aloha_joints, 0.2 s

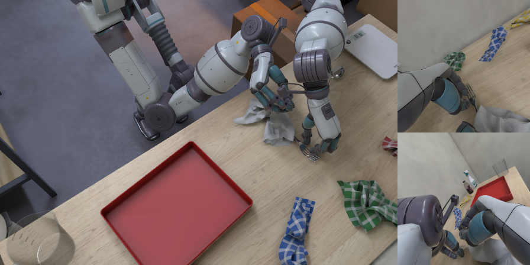R joints 76 -2 -49 115 -47 -111 120, 758 63 975, 92 15 -37, 18 -98 5, 0, tips 21 49 151, 29 62 153, 6 58 152. L joints 111 37 -68 99 49 -81 58, 866 94 872, 1 -6 -100, -100 -1 -1, 11, tips 21 -42 153, 29 -73 154, 6 -74 154. Torso joints 278. Base. Camera 1069 -467 1790, -41 29 -87, 58 82 0
[1.935, 0.649, -1.190, 1.724, 0.863, -1.408, 1.018, 0.09, 0.021, -0.042, 0.153, 0.029, -0.073, 0.154, 0.006, -0.074, 0.154, 1.327, -0.034, -0.858, 2.004, -0.823, -1.944, 2.102, 0.00, 0.021, 0.049, 0.151, 0.029, 0.062, 0.153, 0.006, 0.058, 0.152, 0.278, 0.000, 0.000, 0.000]

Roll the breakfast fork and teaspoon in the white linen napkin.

[1.932, 0.646, -1.196, 1.717, 0.864, -1.410, 1.014, 0.11, 0.021, -0.042, 0.153, 0.030, -0.077, 0.156, 0.006, -0.074, 0.154, 1.327, -0.035, -0.858, 2.004, -0.823, -1.944, 2.101, 0.00, 0.025, 0.074, 0.139, 0.029, 0.043, 0.144, 0.006, 0.052, 0.148, 0.277, 0.000, 0.000, 0.000]
